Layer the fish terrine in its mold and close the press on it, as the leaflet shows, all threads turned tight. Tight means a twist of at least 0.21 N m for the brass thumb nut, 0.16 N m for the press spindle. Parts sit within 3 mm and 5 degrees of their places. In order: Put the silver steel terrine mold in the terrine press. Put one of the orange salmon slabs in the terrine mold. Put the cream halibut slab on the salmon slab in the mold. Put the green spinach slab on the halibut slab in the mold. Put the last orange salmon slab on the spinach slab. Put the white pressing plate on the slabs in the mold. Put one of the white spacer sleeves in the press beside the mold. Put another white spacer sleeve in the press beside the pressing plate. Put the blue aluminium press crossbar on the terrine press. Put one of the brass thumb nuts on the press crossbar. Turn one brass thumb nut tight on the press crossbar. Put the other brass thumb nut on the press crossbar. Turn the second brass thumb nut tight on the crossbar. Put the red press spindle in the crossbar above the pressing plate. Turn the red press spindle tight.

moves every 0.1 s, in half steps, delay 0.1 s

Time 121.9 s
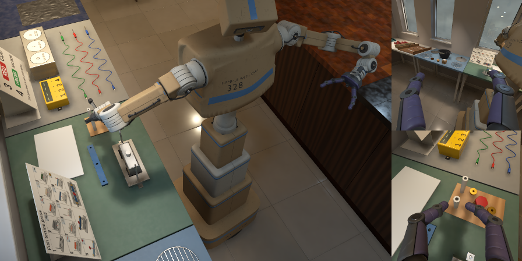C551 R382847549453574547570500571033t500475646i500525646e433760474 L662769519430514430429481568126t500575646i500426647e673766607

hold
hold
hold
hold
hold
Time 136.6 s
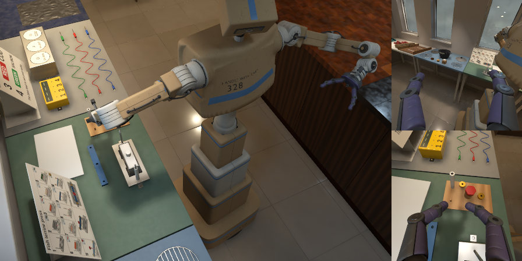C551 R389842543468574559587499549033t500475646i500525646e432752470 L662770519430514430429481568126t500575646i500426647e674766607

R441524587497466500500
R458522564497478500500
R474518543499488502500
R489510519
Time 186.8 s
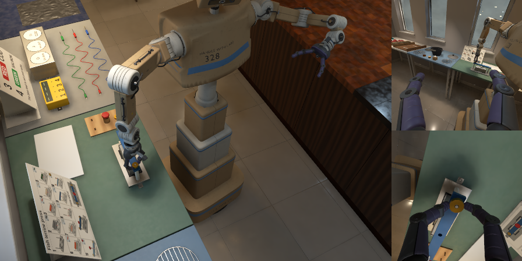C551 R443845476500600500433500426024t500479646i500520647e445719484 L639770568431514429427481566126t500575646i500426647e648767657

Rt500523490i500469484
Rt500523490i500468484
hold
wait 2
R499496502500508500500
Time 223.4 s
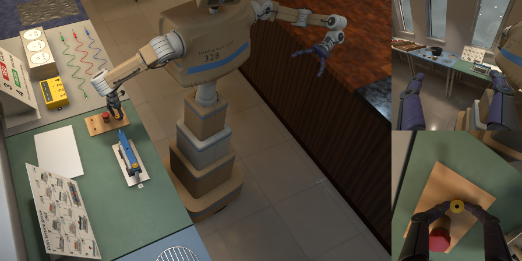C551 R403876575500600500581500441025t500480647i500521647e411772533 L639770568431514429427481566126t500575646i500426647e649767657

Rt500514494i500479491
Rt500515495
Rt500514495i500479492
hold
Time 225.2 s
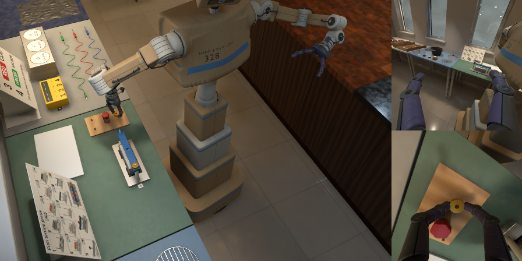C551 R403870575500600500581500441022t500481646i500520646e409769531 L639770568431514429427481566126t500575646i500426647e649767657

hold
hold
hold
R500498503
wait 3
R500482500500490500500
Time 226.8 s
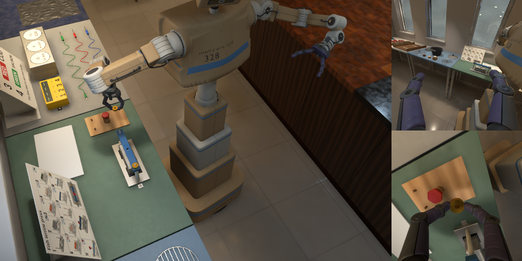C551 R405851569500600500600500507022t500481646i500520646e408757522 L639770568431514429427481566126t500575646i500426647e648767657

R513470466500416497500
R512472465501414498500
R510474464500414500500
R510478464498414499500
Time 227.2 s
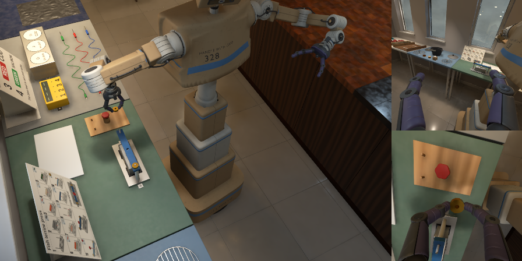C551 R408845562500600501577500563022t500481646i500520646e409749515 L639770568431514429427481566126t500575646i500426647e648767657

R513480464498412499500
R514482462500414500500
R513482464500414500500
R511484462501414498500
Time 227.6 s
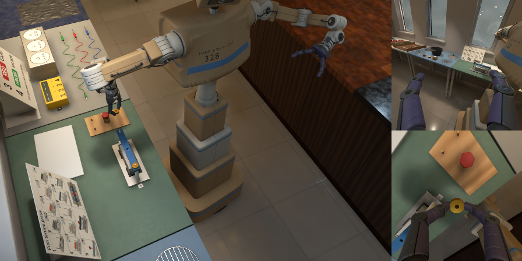C551 R411841554500600500528500596022t500481646i500520646e411741510 L639770568431514429427481566126t500575646i500426647e648767657

R513488461501414498500
R513490461500416500500
R511490462500414500500
R511490462500414500500
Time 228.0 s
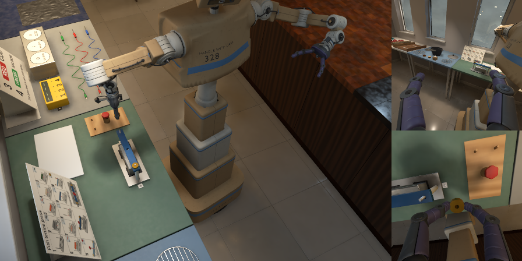C551 R413839546499600501468499595022t500481646i500520646e414732506 L639770568431514429427481566126t500575646i500426647e649767657

R513492464500414500500
R514494462498414499500
R511496462501416498500
R510500467500424500500
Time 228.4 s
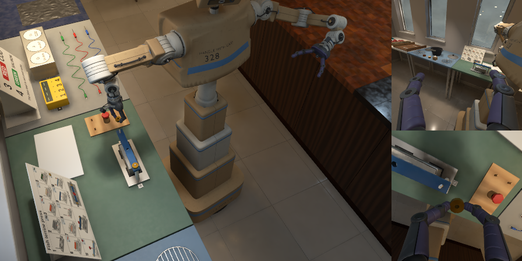C551 R416838538499600500420499559022t500481646i500520646e417725503 L639770568431514429427481566126t500575646i500426647e649767657

R509502471500436500500
R507504477498456499500
R504504483500472500500
R501504493500488500500
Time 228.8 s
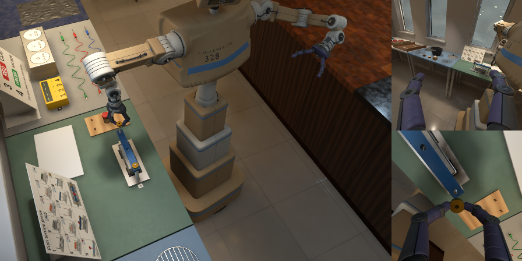C551 R418838532499600500402499521022t500481646i500520646e419721502 L639770568431514429427481566126t500575646i500426647e648767657

R501500498500496500500
R499498502
hold
hold
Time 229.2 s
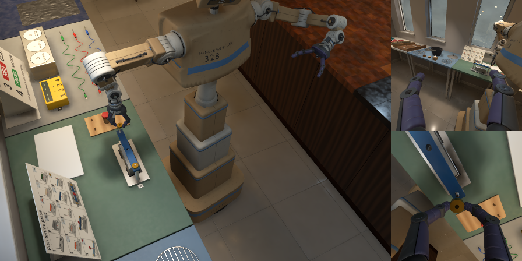C551 R419839530499600500401499512022t500481646i500520646e419721502 L639770568431514429427481566126t500575646i500426647e648767657

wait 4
R498502496
R499504489
R497504485
R498504487
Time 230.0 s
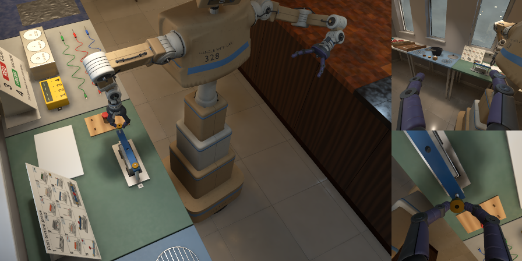C551 R419840529499600500401499512022t500481646i500520646e420721502 L639770568431514429427481566126t500575646i500426647e648767657

R498506493
R498510499
R497510503
R499508504
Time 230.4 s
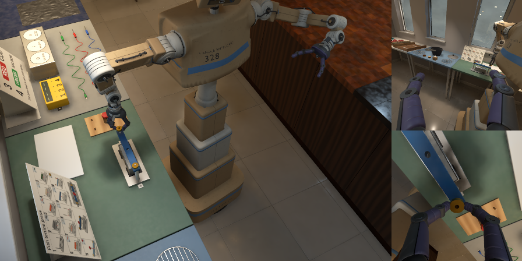C551 R418841527499600500401499512022t500481646i500520646e419722502 L639770568431514429427481566126t500575646i500426647e648767657

R500504503
hold
hold
R499498502
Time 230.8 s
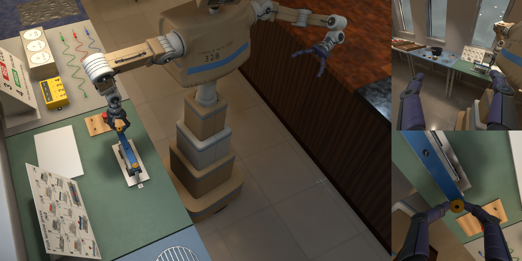C551 R418843527499600500401499512022t500481646i500520646e419723502 L639770568431514429427481566126t500575646i500426647e648767657

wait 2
R499504502t500520491i500470485
R499508502t500523490i500467483
R499510502i500466483
R499508502500508500500
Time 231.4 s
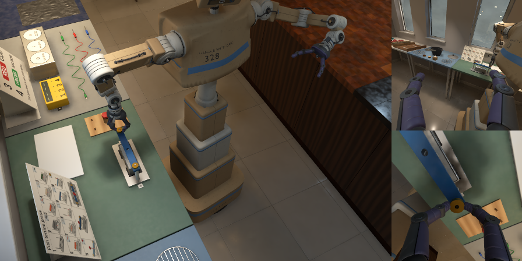C551 R418844527499600500401499512021t500481646i500519646e418724502 L639770568431514429427481566126t500575646i500426647e648767657

R500504503500546500500
R500500503500590500500
R499500502500616500500
R499500502500618500500
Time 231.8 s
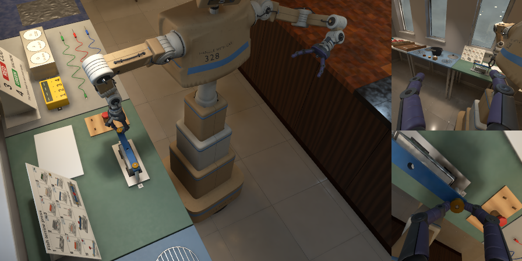C551 R418845527499600500414499551021t500481646i500519646e418725502 L639770568431514429427481566126t500575646i500426647e648767657

R499500502500620500500
R499500502500620500500
R499500502500622500500
R499500502500620500500
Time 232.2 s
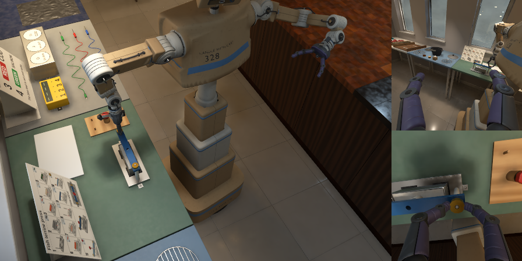C551 R418846527500600501481499598021t500481646i500519646e418725503 L639770568431514429427481566126t500575646i500426647e648767657

R499500502500622500500
R499500502500618500500
R499500502500618500500
R499500502500622500500
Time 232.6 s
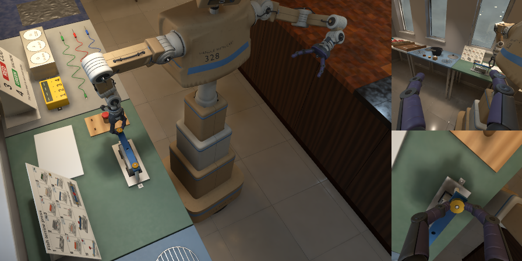C551 R418846526500600501561499579021t500481646i500519646e417724503 L639770568431514429427481566126t500575646i500426647e648767657

R499500502500620500500
R499500502498620499500
R499500502498622499500
R499500502500620500500
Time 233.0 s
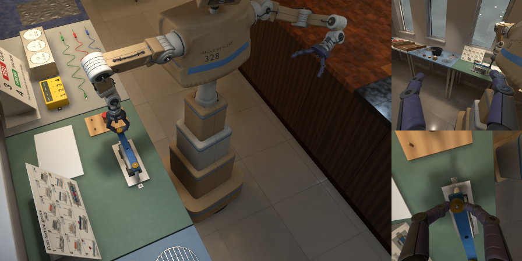C551 R418846527500600500599500517021t500481646i500519646e417724504 L639770568431514429427481566126t500575646i500426647e648767657

R499500502501618498500
R499500502500620500500
R500500503498622499500
R500500503498620499500
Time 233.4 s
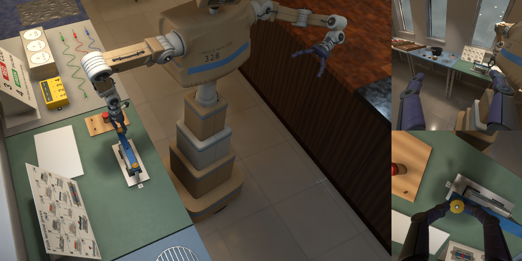C551 R418846527500600500571500429021t500481646i500519646e416724505 L639770568431514429427481566126t500575646i500426647e649767657

R500500503500618500500
R500500503500620500500
R499500502500620500500
R500500503498620499500
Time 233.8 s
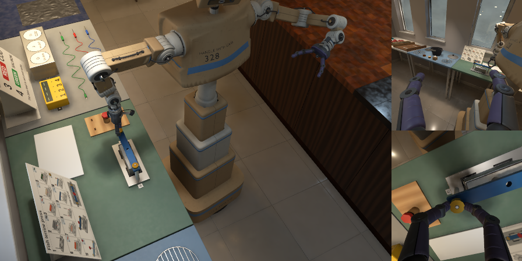C551 R418846527500600499505499400021t500481646i500519646e416724505 L639770568431514429427481566126t500575646i500426647e649767657

R500500503500620500500
R500500503500614500500
R499500502500572500500
R499500502500528500500
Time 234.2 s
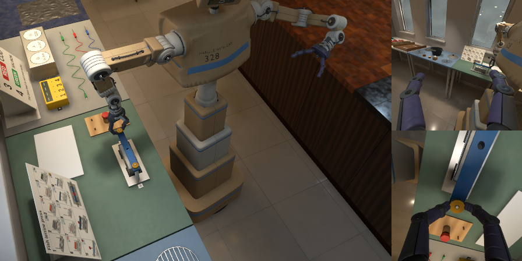C551 R418846527499600500424499435021t500482645i500519646e415724506 L639770568431514429427481566126t500575646i500426647e649767657

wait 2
Rt500517493i500473488
Rt500506498i500490497
Rt500499500i500501500
Rt500497500i500503500
Rt500495500i500504500
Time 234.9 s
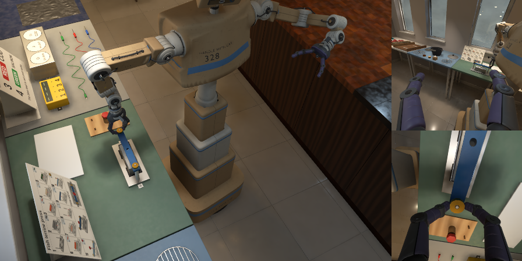C551 R418846527499600500421499439025t500480646i500521646e415724506 L639770568431514429427481566126t500575646i500426647e649767657

Rt500494500i500505500
hold
Ri500502500
hold
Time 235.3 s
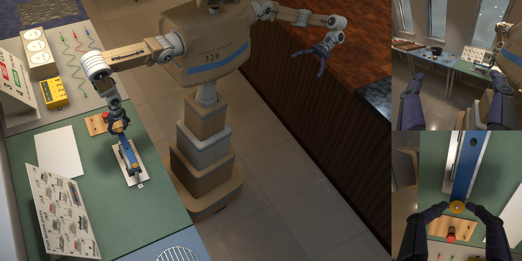C551 R418846527499600500421499439036t500473646i500526647e415724506 L639770568431514429427481566126t500575646i500426647e648767657

R499496502
R499494502501492498500
R499494502501450498500
R499496502500406500500
R499496502500380500500
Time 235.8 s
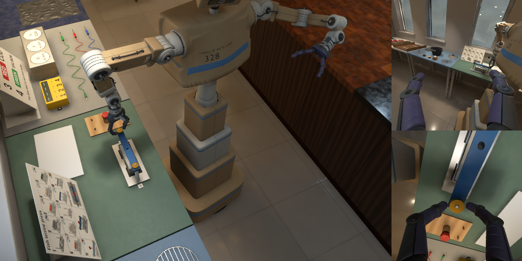C551 R418845527500600500437500423036t500473646i500526647e416723506 L639770568431514429427481566126t500575646i500426647e648767657

R500498500500376500500
R499498502500376500500
R499498502500376500500
R499498502500376500500
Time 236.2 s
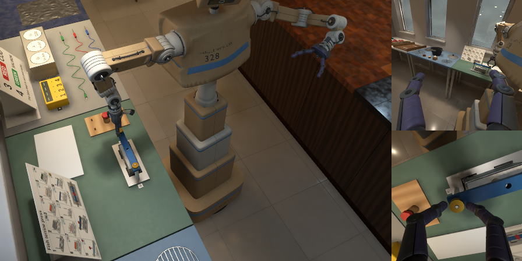C551 R418845527500600500519500402036t500473646i500526647e416723505 L639770568431514429427481566126t500575646i500426647e648767657

R499498502500376500500
R500498503500376500500
R500498503500372500500
R499498502500374500500
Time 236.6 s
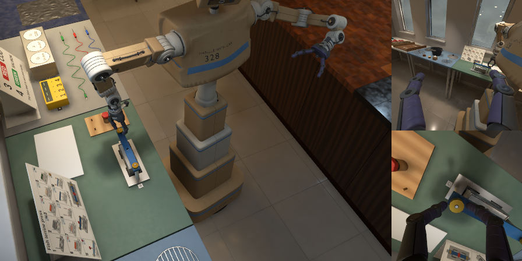C551 R418845527500600500588500452036t500473646i500526647e417724505 L639770568431514429427481566126t500575646i500426647e648767657

R499498502500374500500
R499498502500372500500
R499498504500372500500
R499498502500376500500
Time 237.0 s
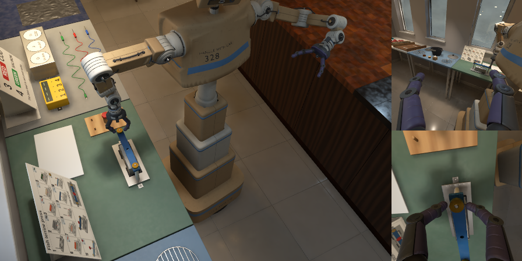C551 R418845527500600500596500528036t500473646i500526647e417724504 L639770568431514429427481566126t500575646i500426647e648767657

R499498502500374500500
R499498502500376500500
R499498502500376500500
R499498502500374500500
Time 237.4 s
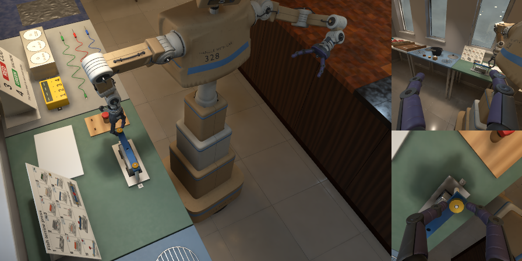C551 R418845527500600500530500595036t500473646i500526647e417724503 L639770568431514429427481566126t500575646i500426647e648767657

R499498502500372500500
R500498503500372500500
R500498503498374499500
R499498502498376499500
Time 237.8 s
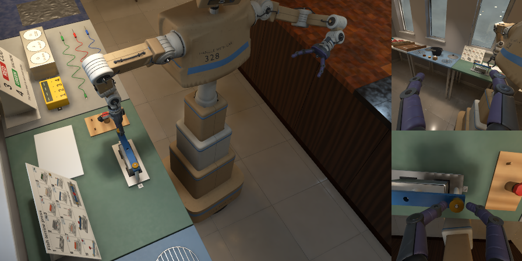C551 R418845527500600500444500583036t500473646i500526647e418724503 L639770568431514429427481566126t500575646i500426647e648767657

R499500502500376500500
R499500502500372500500
R500498503500384500500
R499498502498422499500
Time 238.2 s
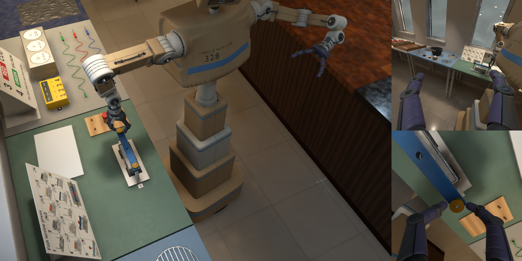C551 R418845527500600500400500510036t500473646i500526647e418725502 L639770568431514429427481566126t500575646i500426647e648767657

R499498502
hold
hold
hold
Rt500504500i500495500
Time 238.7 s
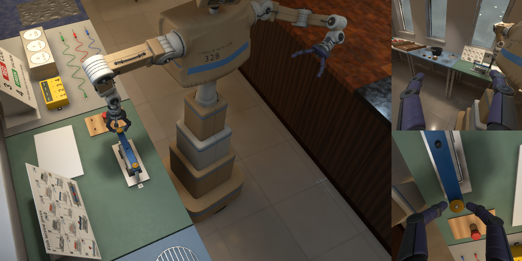C551 R418845527500600500401500487036t500473646i500526647e418725502 L639770568431514429427481566126t500575646i500426647e648767657

hold
Rt500504500i500495500
Rt500504500i500495500
Rt500504500i500495500
Rt500500501i500499500
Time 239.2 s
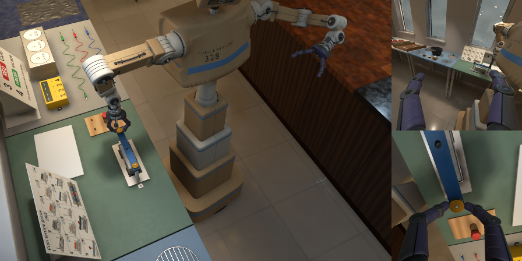C551 R418845527500600500401500487026t500479646i500521647e418725502 L639770568431514429427481566126t500575646i500426647e648767657

Rt500508497i500486495
Rt500517493i500474488
Rt500523489i500466482
Ri500467483
Rt500523490
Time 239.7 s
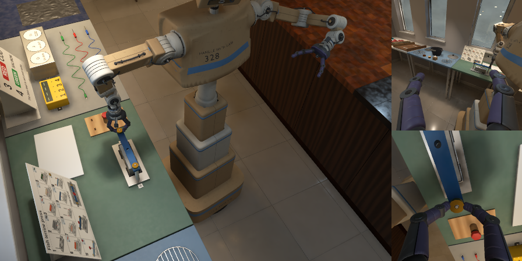C551 R418845527500600500401500487022t500481645i500519646e418725502 L639770568431514429427481566126t500575646i500426647e648767657

Rt500522490
R499496502500506500500i500467483
R499496502500548500500
R499496502500592500500
R499498502500618500500
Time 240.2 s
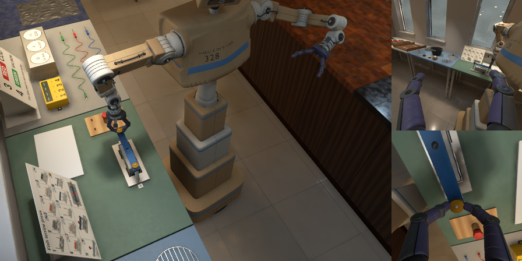C551 R418845527500600500400500499021t500481645i500519646e418725502 L639770568431514429427481566126t500575646i500426647e648767657

R499498502500624500500
R499496502500622500500
R499496502500622500500
R499498502500622500500
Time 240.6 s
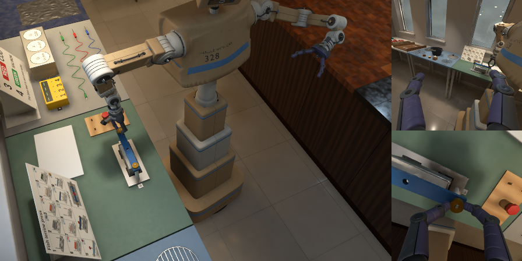C551 R418845527500600500433500575021t500481645i500519646e418725503 L639770568431514429427481566126t500575646i500426647e648767657

R500496503500622500500
R499496502500626500500
R499498502500624500500
R499496502500626500500
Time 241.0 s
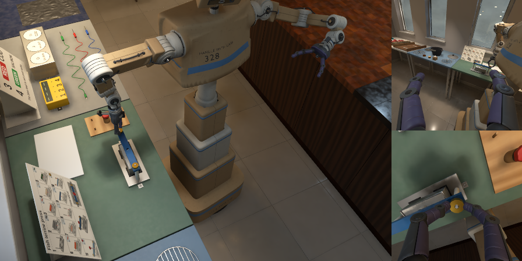C551 R418845527500600500513500599021t500481645i500519646e417725503 L639770568431514429427481566126t500575646i500426647e648767657

R500496503500622500500
R499498502500622500500
R499496502500624500500
R499496502500622500500
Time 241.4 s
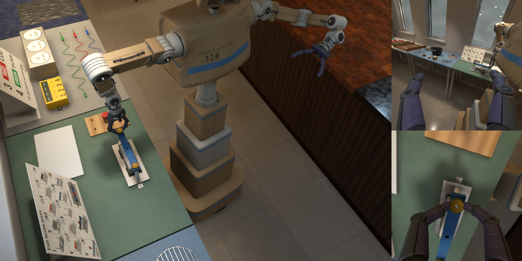C551 R418846527500600500579500562021t500481645i500519646e417724504 L639770568431514429427481566126t500575646i500426647e648767657

R499498502500624500500
R500498503500622500500
R500496503500622500500
R499496502500624500500
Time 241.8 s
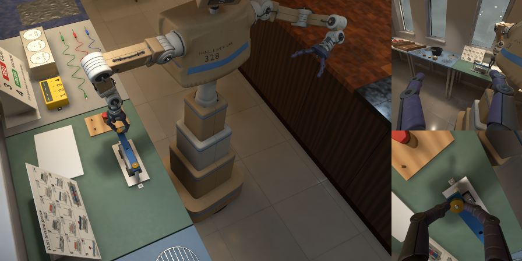C551 R418846527499600500595500470021t500481645i500519646e417724504 L639770568431514429427481566126t500575646i500426647e648767657

R499498502500622500500
R500496503500622500500
R500496503498626499500
R499498502498626499500
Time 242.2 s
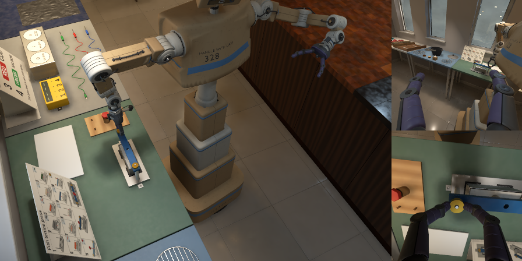C551 R418846527499600501548501412021t500481645i500519646e416724505 L639770568431514429427481566126t500575646i500426647e649767657

R499496502500624500500
R499496502500622500500
R499498502500616500500
R499496502500576500500
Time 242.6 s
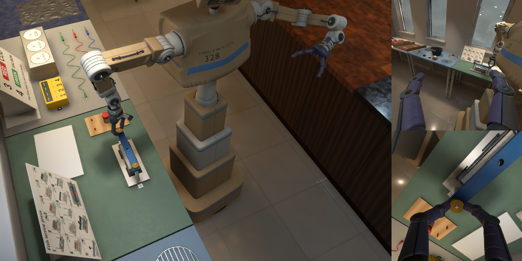C551 R418846527500600500453500412021t500481645i500519646e416724505 L639770568431514429427481566126t500575646i500426647e649767657

hold
hold
hold
hold
hold
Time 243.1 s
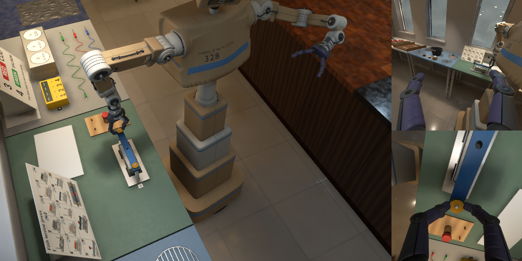C551 R418846527500600500427500432021t500481645i500519646e416723506 L639770568431514429427481566126t500575646i500426647e649767657

R499494502e496494507
hold
hold
hold
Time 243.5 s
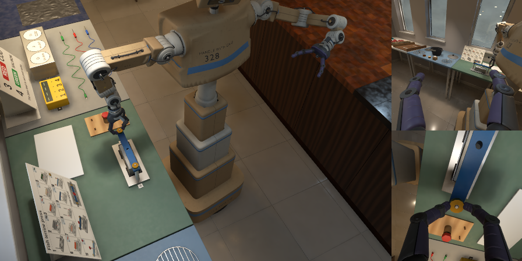C551 R418846527500600500427500432021t500481645i500519646e415723507 L639770568431514429427481566126t500575646i500426647e649767657

Rt500517493i500475489
Rt500506498i500491497
Rt500499500i500501500
Rt500497500i500503500
Rt500496500i500504500
hold
Ri500503500
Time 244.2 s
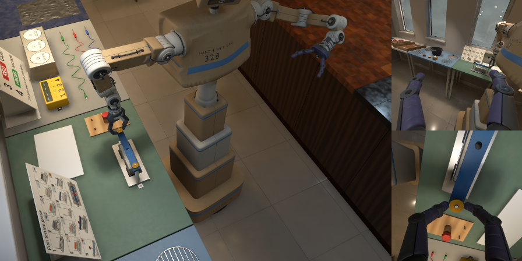C551 R418845527500600500427500432030t500476646i500522646e415723507 L639770568431514429427481566126t500575646i500426647e648767657

Rt500499500
Rt500499500i500502500
Rt500499500
R499498502500492500500
R499498502500452500500
R499498502500406500500
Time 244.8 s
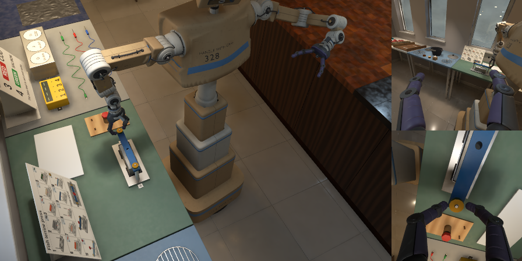C551 R418845527500600500428500430035t500474646i500525646e415723507 L639770568431514429427481566126t500575646i500426647e648767657

R499498504500382500500
R499498504500376500500
R499498502498374499500
R499498502500374500500
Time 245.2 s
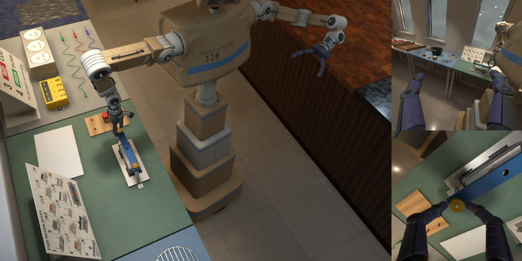C551 R418845527500600500483500401035t500474646i500525646e416723506 L639770568431514429427481566126t500575646i500426647e648767657

R499498502500376500500
R500498503500376500500
R499498502500374500500
R499498502500374500500
